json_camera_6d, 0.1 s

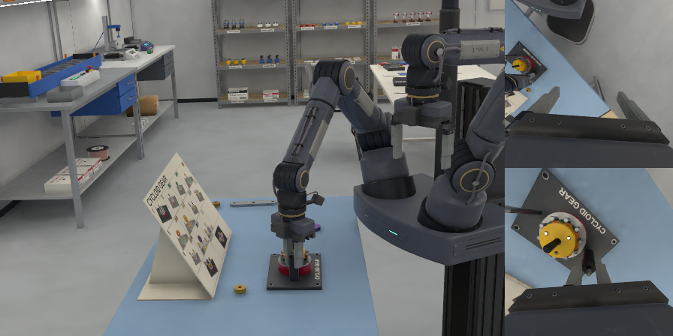R 104 236 1635, 5 96 29, 67 19 -72, 22. L 352 -22 1352, 5 96 29, 65 19 -74, 110. Base. Camera 775, -5 -95 -29
{"right": {"position": [0.104, 0.236, 1.635], "rotation": [0.741, -0.228, 0.631, 0.669, 0.186, -0.719], "gripper": 0.022}, "left": {"position": [0.352, -0.022, 1.352], "rotation": [0.762, -0.224, 0.608, 0.646, 0.190, -0.740], "gripper": 0.110}, "base": [0.000, 0.000, 0.000]}

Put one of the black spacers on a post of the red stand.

{"right": {"position": [0.105, 0.237, 1.635], "rotation": [0.742, -0.231, 0.630, 0.669, 0.188, -0.719], "gripper": 0.037}, "left": {"position": [0.352, -0.022, 1.352], "rotation": [0.762, -0.225, 0.607, 0.646, 0.191, -0.739], "gripper": 0.110}, "base": [0.000, 0.000, 0.000]}
